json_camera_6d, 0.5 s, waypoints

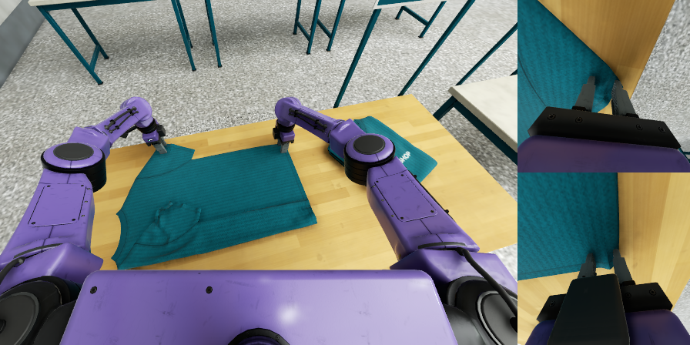R 103 -113 846, 1 50 87, -24 -84 49, 34. L -419 -109 844, 0 50 87, -25 -84 48, 32. Base. Head 0 60. Camera 1491, 0 -50 -87
{"right": {"position": [0.103, -0.113, 0.846], "rotation": [-0.970, 0.214, -0.117, -0.244, -0.839, 0.486], "gripper": 0.034}, "left": {"position": [-0.419, -0.109, 0.844], "rotation": [-0.969, 0.216, -0.122, -0.248, -0.840, 0.483], "gripper": 0.032}, "base": [0.000, 0.000, 0.000], "head": [0.000, 1.048]}

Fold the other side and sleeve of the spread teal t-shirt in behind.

{"right": {"position": [0.105, -0.106, 0.844], "rotation": [-0.970, 0.214, -0.118, -0.244, -0.839, 0.486], "gripper": 0.021}, "left": {"position": [-0.417, -0.102, 0.842], "rotation": [-0.970, 0.211, -0.118, -0.241, -0.842, 0.482], "gripper": 0.020}, "base": [0.000, 0.000, 0.000], "head": [0.000, 1.048]}
